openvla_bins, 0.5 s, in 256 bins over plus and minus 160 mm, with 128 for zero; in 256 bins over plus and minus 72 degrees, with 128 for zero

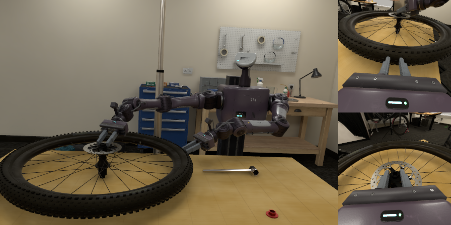R -264 120 1057, -27 56 -78, -96 -11 26, 31. L 81 172 1206, -86 40 -31, -41 -20 89, 25. Camera 491, 5 -98 -20

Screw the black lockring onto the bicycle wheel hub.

128 127 128 128 118 126 6 128 128 128 128 128 128 58
